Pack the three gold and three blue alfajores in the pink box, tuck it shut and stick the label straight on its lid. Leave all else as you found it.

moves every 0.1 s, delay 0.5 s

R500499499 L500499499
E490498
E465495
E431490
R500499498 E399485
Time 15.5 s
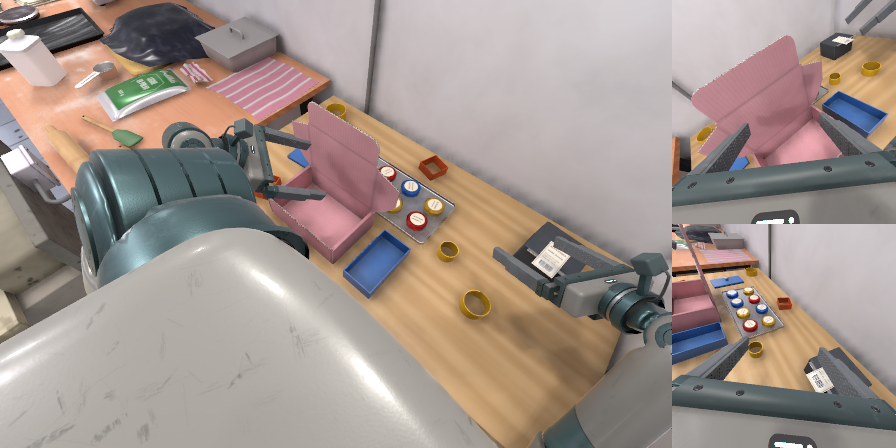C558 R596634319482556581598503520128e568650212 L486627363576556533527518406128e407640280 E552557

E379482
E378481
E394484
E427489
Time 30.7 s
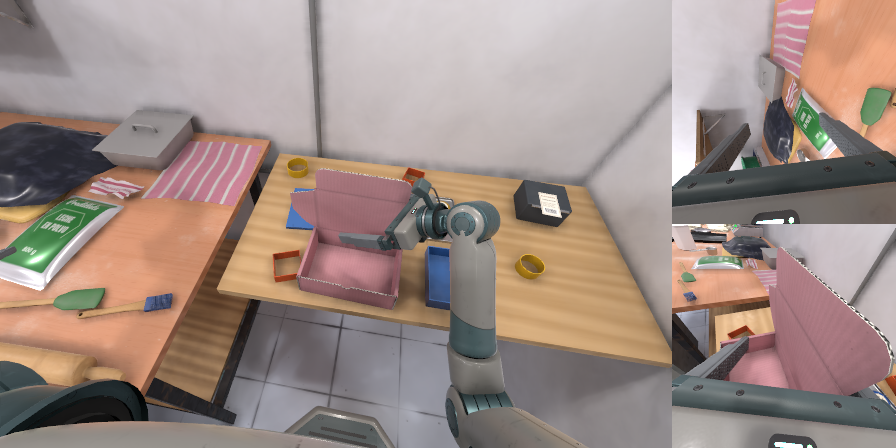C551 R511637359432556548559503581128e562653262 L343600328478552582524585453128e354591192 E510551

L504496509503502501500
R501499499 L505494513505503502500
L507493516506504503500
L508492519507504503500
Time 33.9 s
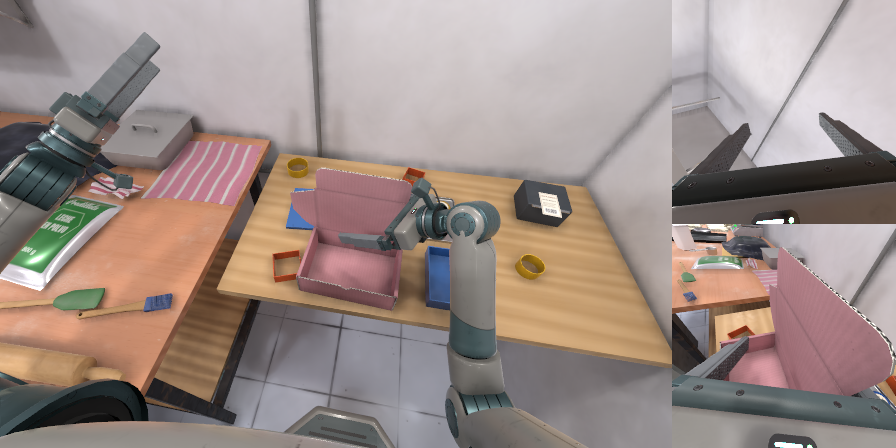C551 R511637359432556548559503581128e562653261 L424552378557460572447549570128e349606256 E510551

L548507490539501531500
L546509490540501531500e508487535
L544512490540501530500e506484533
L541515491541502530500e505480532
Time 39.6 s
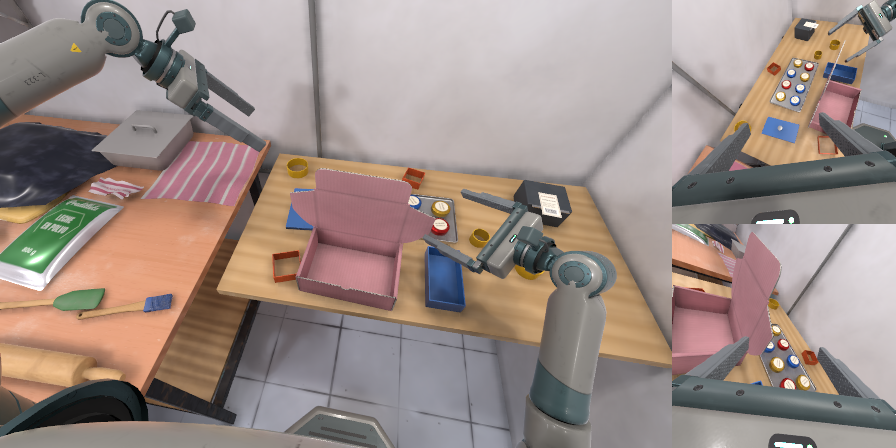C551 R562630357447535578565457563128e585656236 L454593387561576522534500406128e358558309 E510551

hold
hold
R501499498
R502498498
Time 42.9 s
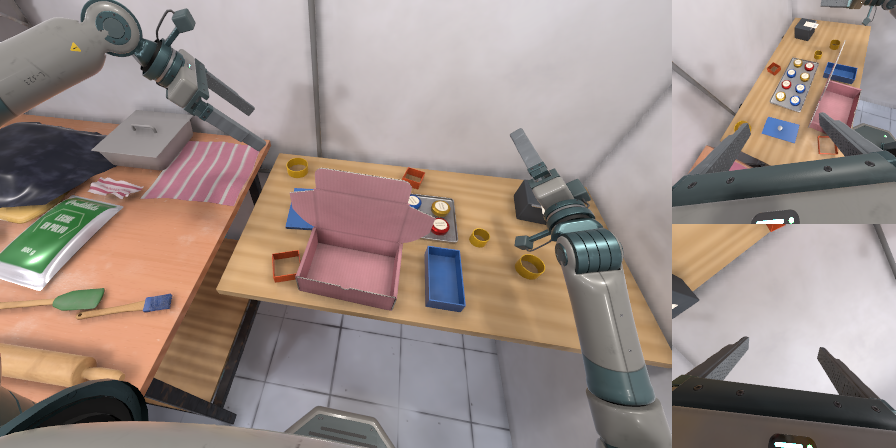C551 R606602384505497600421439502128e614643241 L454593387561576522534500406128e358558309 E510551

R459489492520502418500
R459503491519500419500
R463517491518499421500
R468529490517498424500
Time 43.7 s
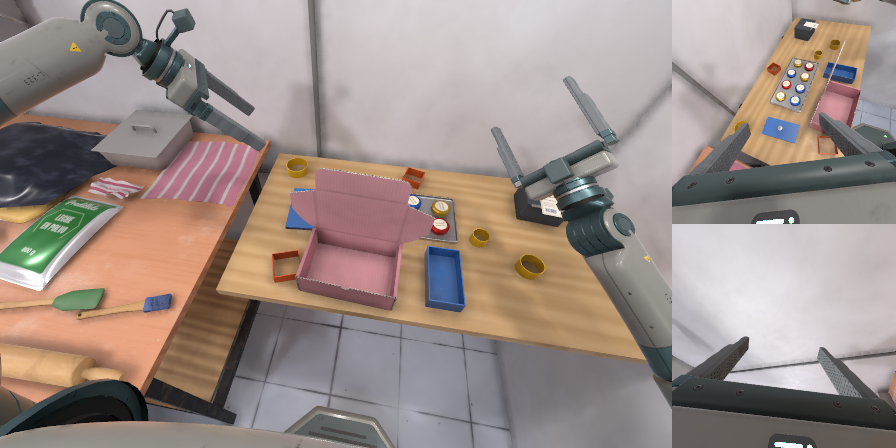C551 R591578384471467590457588518128e636624245 L454593387561576522534500406128e358558309 E510551

R508553488509493444500
R515551488508492449500
R519548489506492455500
R521542489504493460500
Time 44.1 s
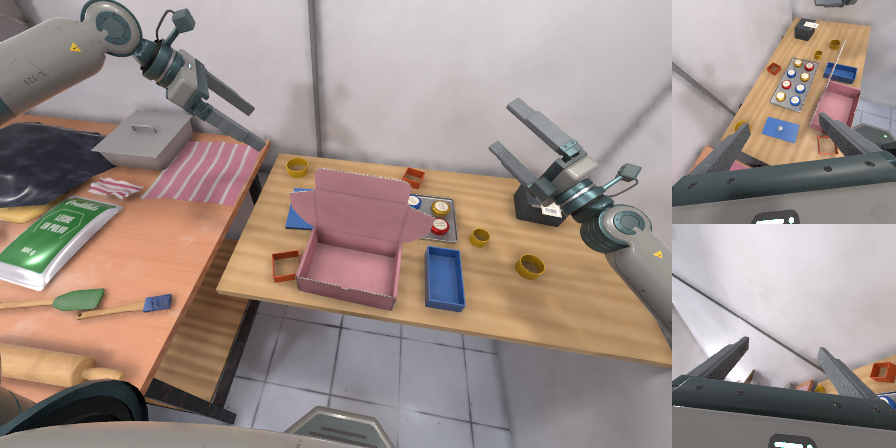C551 R582589381448484584532587537128e645613245 L454593387561576522534500406128e358558309 E510551

R521536490503494466500
R520529491502495472500e506489498
R517522492501495479500e503494499
R513516494501497485500
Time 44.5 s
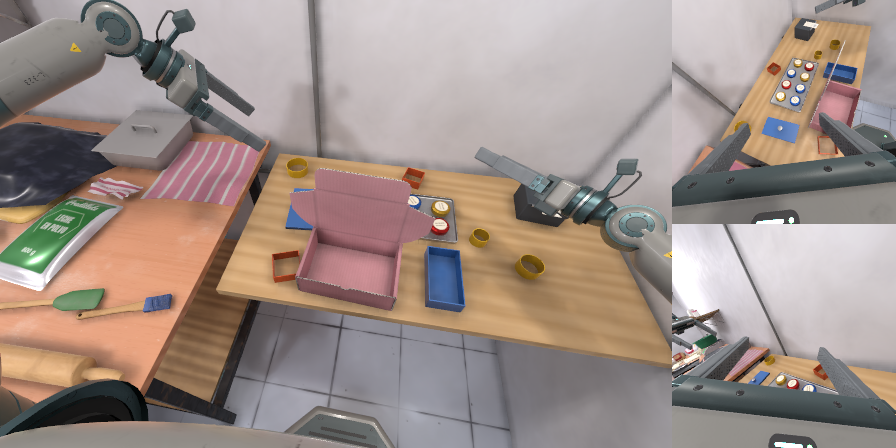C551 R584608377440513579576541551128e652603243 L454593387560576522534500406128e358558309 E510551

R509509496500498491500
R504504498500499495500
hold
hold
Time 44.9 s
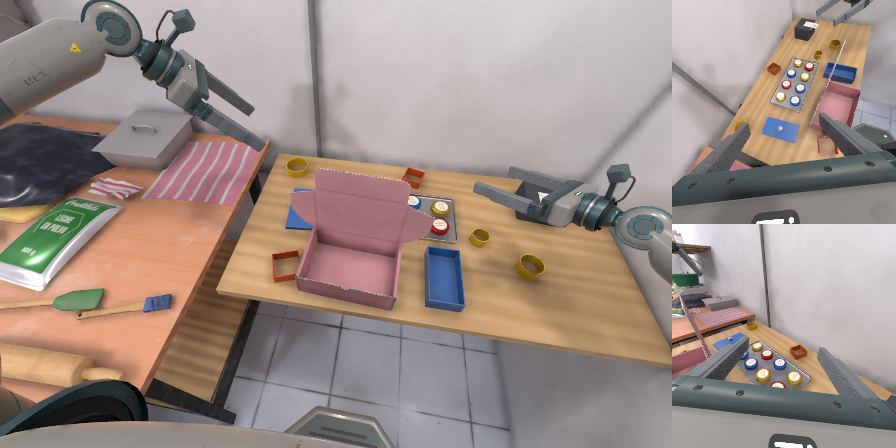C551 R589619375443530576582512557128e654599242 L454593387560576522534500406128e358558309 E510551

hold
hold
hold
R499499499
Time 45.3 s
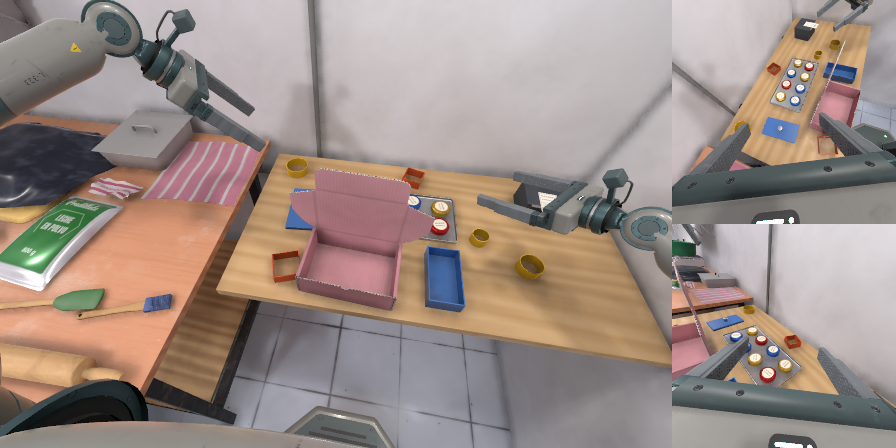C551 R593623374445537575581501559128e655598241 L454593387560576522534500406128e358558309 E510551

R498499499
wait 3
R490507502497498498486
R479517506494496495471
R464530511490492492500
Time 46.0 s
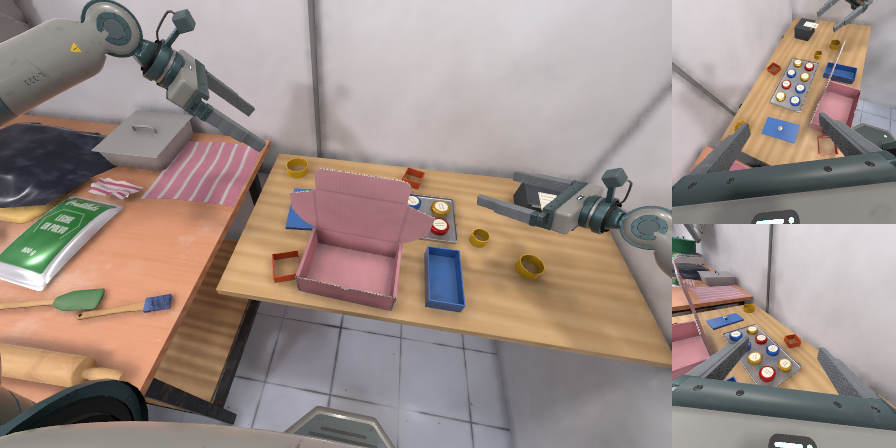C551 R593623374445538575580500559128e655598242 L454593387560576522534500406128e358558309 E510551

R454539514487490489486
R448545516485489487500
R446546516485489486485
R447547516485489485500
R448545515486489485500
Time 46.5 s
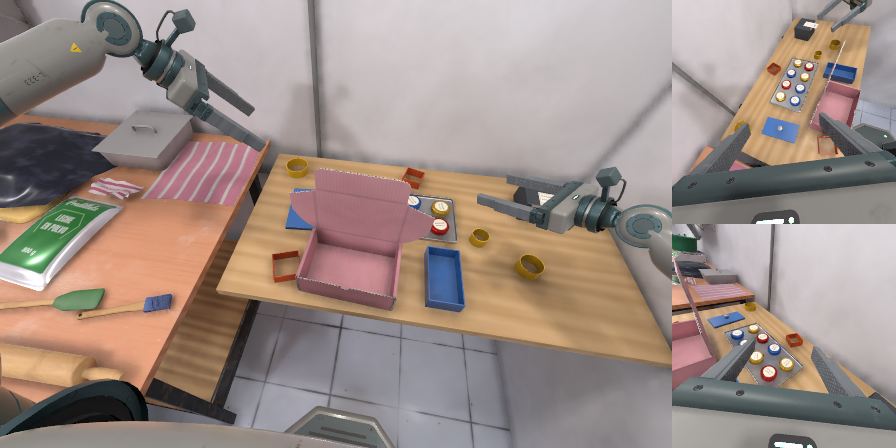C551 R590625375444540573579500561099e654598244 L454593387560576522534500406128e358558309 E510551

R455539513487490486500
R463531511490492488500
R477519507
R489510503497498496500
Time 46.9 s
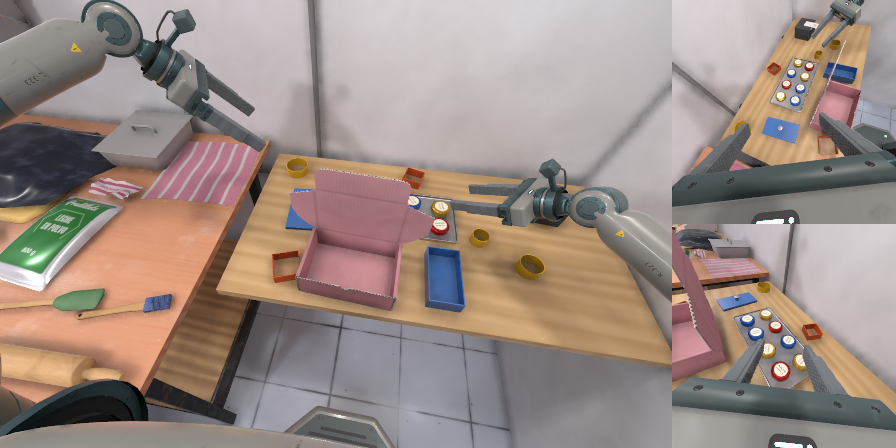C551 R575638379443557559572500569070e646603260 L454593387560577522534500406128e358558309 E510551

R497503500
hold
hold
hold
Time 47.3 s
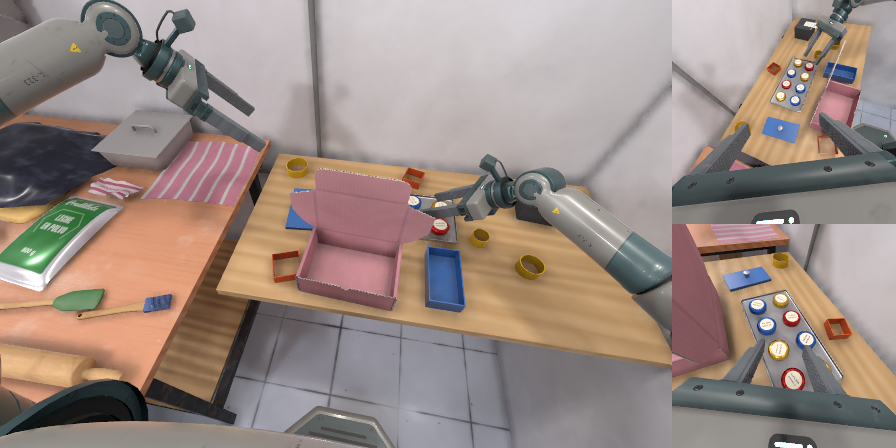C551 R560652384447572544564500577070e634605277 L454593386560577522534500406128e358558309 E510551

R500499499
R500500499
R499508500
R497518501
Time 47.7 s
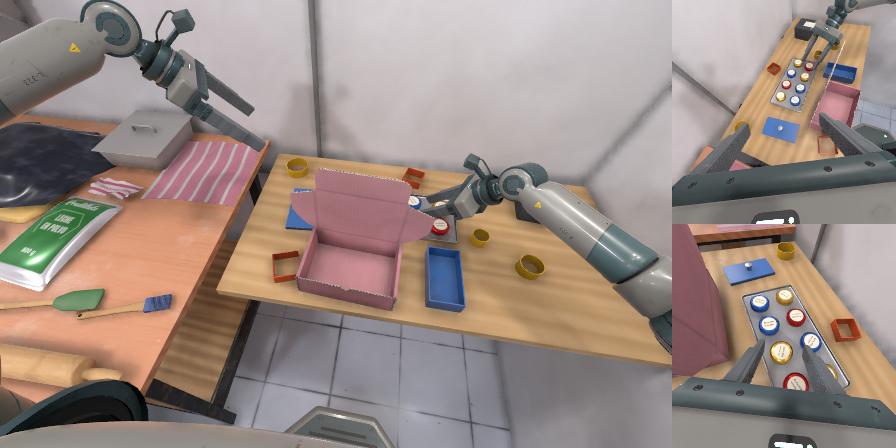C551 R557655385449575541562500578070e631606281 L454593386561576522534500406128e358558309 E510551

R494530503
R493536504
R492536505
R494532504
R495524503
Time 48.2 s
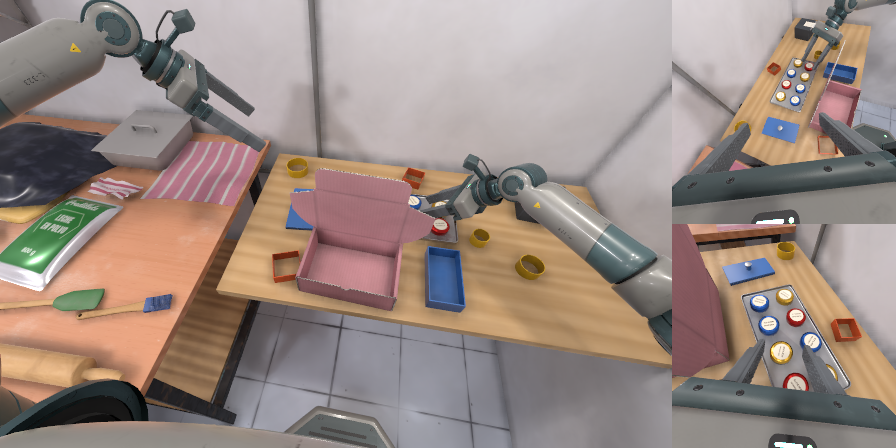C551 R557656385449575541562500578070e631606281 L454593386561576522534500406128e358558309 E510551

R497517502
R498510501
R498506500500500500483
R499503500
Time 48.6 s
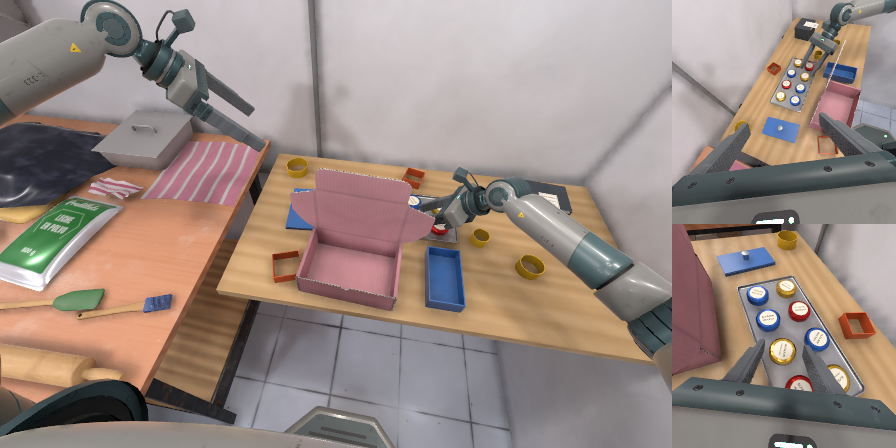C551 R555667387448575541562500578070e627610282 L454593386561576522534500406128e358558309 E510551

hold
R500501499
hold
R500501499500500500497
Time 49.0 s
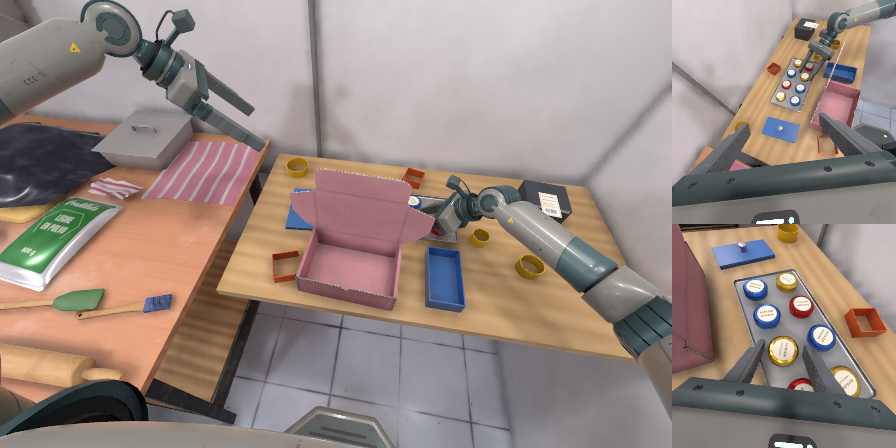C551 R554672388448575541562500578070e624613283 L454593386561576522534500406128e358558309 E510551

R500500499
R502495498
R503488496
R506476494
R508464492
R511454490
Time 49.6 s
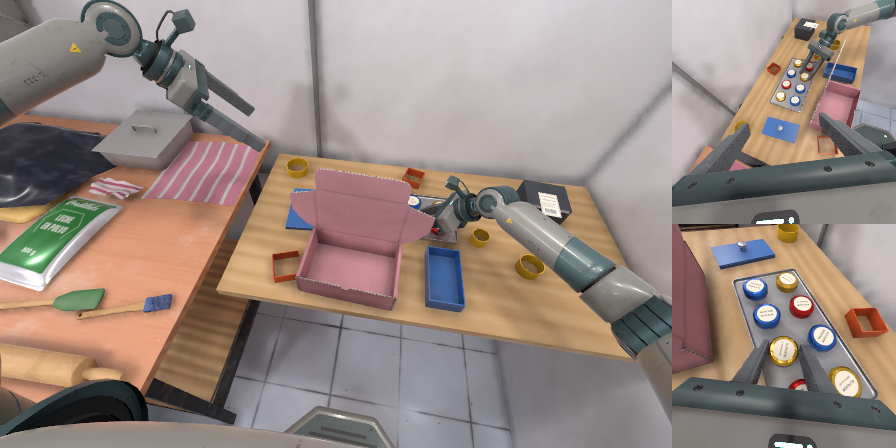C551 R553673388448575541562500578055e623613283 L454593386561576522534500406128e358558309 E510551

R513447487499500500500
R516441482497503499500
R518438476494506498500
R519435470492509497500
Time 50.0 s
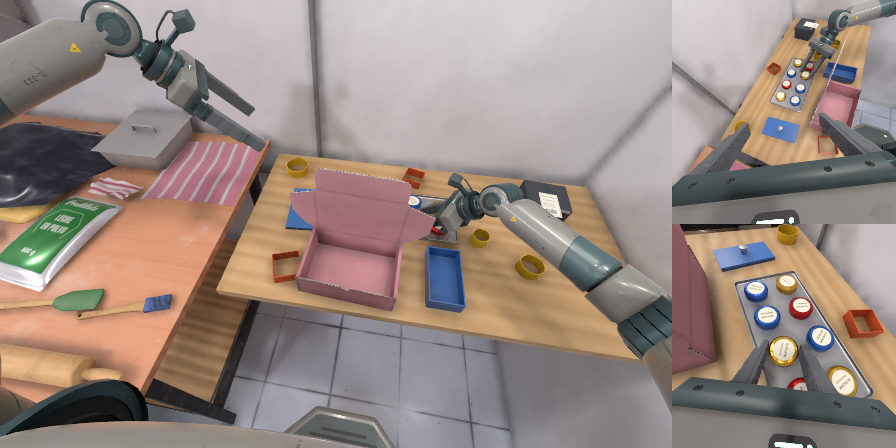C551 R554669387449575541562500578055e625612282 L454593386561576522534500406128e358558308 E510551

R517434466491510497500
R513434462492510497500
R508435459493510497500
R499439455494509497500
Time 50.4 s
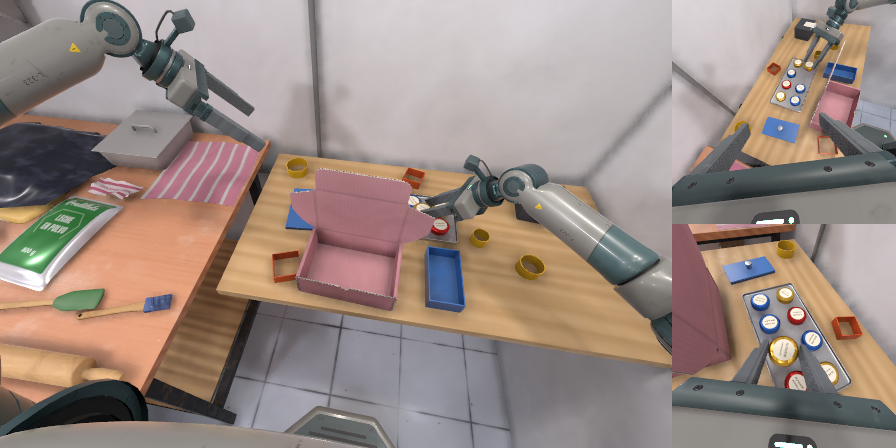C551 R558653383450576540563501577055e632606281 L454593386561576522534500406128e358558308 E510551

R489443452495509497500
R476453449496509497500
R464464448497509498500
R452481451498509498500
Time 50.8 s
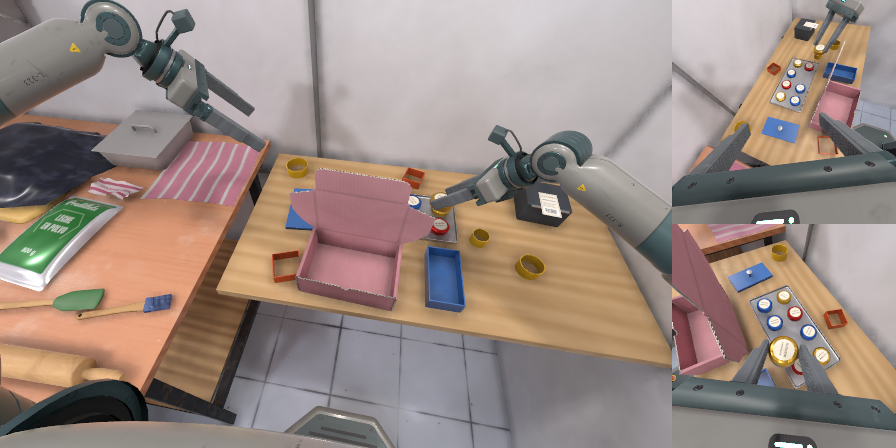C551 R563632373457581539572505570055e640595278 L454593386561576522534500406128e358558309 E510551

R443496456499508499500
R438512466500508499500e465517537
R437524475501508499500e456525539
R439536485502508500500
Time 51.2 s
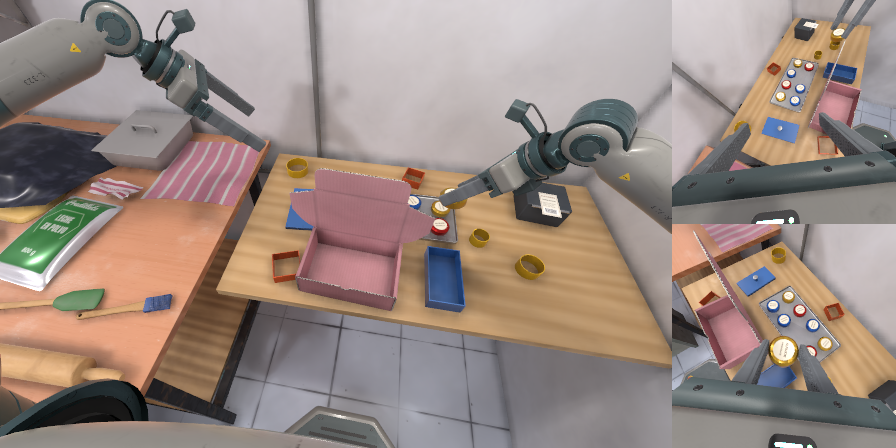C551 R560615358464585539579505562055e644586278 L454593386561576522534500406128e358558309 E510551

R442543494503507500500
R446549503504507501500
R450553511505507501500
R455556517507507501500
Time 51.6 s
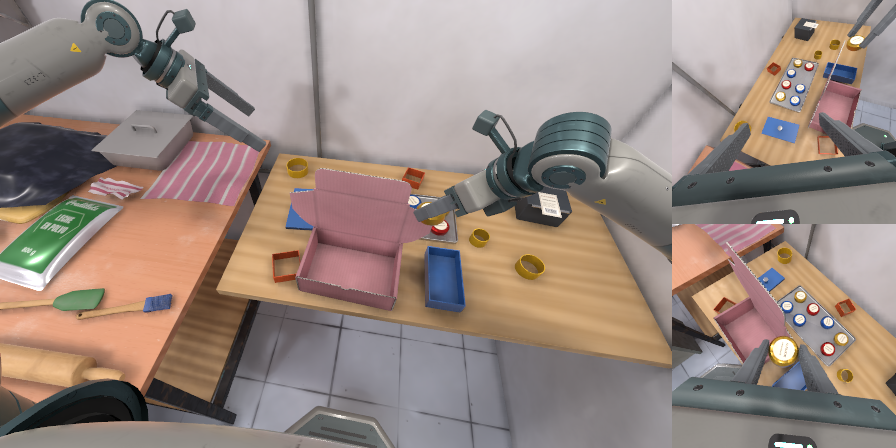C551 R541615345470585543585504553055e635589289 L454593386561576522534500406128e358558309 E510551

R460556522508507502500
R468550522508506502500e468537494
R476541519507505502500e476528493
R486526513
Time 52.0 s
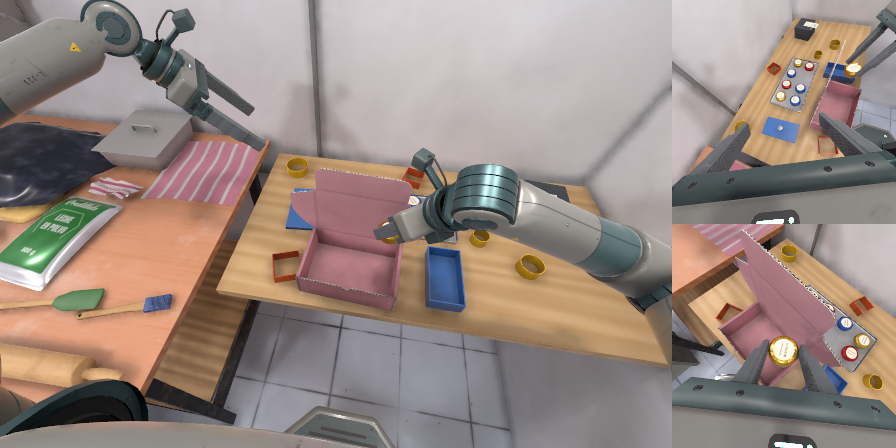C551 R525628344473584547588502547055e623599295 L454593386561576522534500406128e358558309 E510551

hold
R499504502
hold
hold
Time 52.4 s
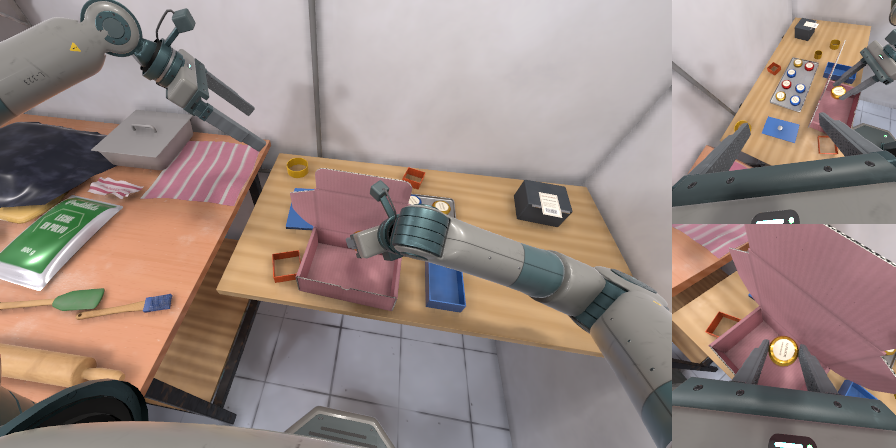C551 R512645350475580555592501540055e609613295 L454593386561576522534500406128e358558309 E510551

hold
hold
hold
R502499499
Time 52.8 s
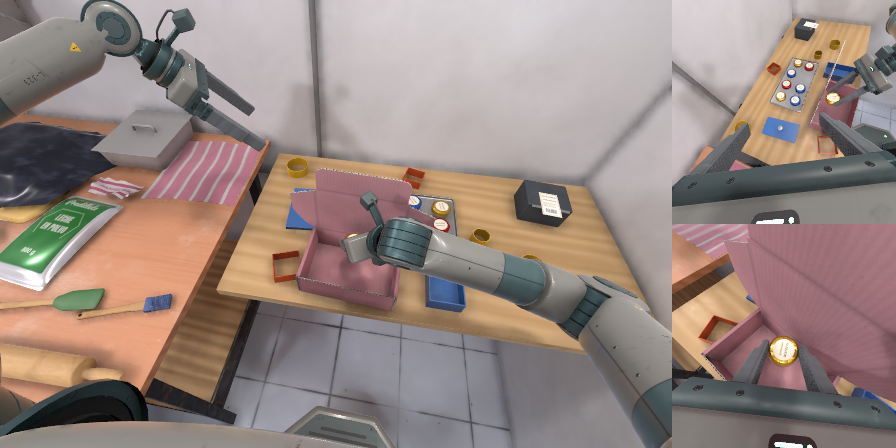C551 R509650353476578558592500538055e606617294 L454593386561576522534500406128e358558309 E510551

hold
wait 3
R500511499
R500523499
R500537498
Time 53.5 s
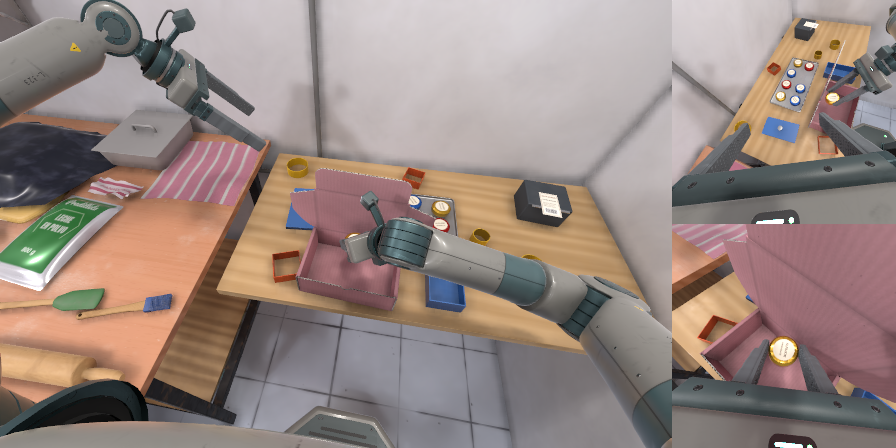C551 R509650353476578558592500538055e606617294 L454593386561576522534500406128e358558309 E510551

R500544498
R500544498501500500500
R500539498e499513486
R501530498e501506493
R501521498e502499500
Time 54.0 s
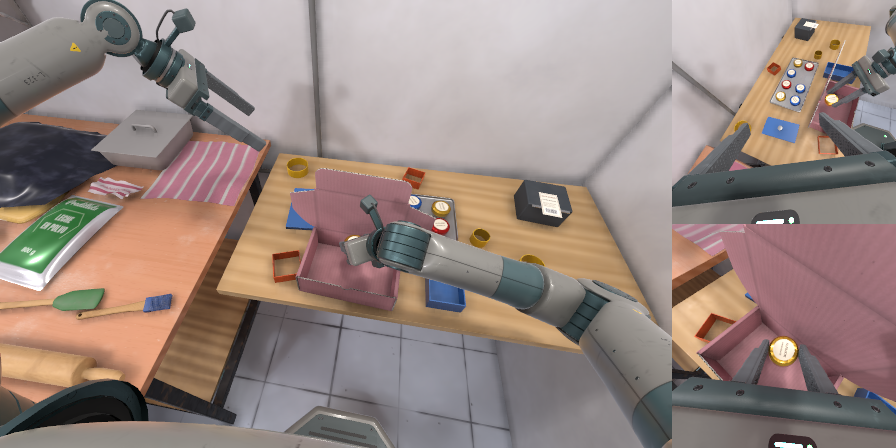C551 R509654353476578558592500538055e606618293 L454593386561576522534500406128e358558309 E510551

R501514499e503495504
R501508499500500500508e502493506
Re502492506
R501502499
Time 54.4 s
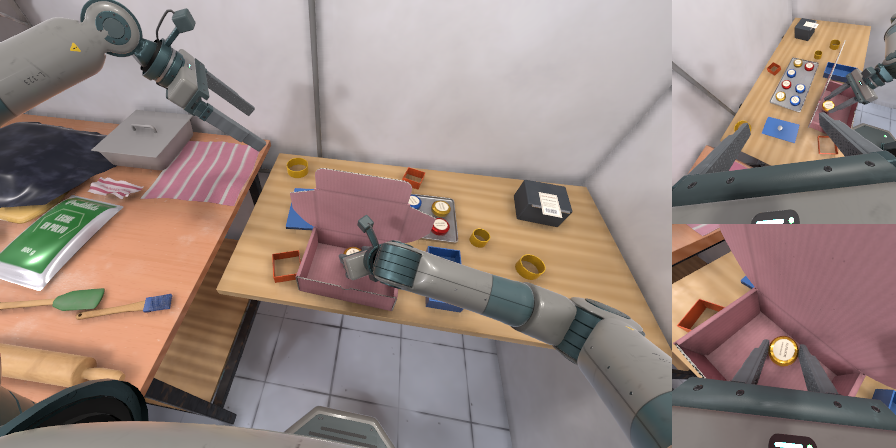C551 R509669353476578558592500538055e605625287 L454593386561576522534500406128e358558309 E510551

hold
R500499499
R500491499
R500481499
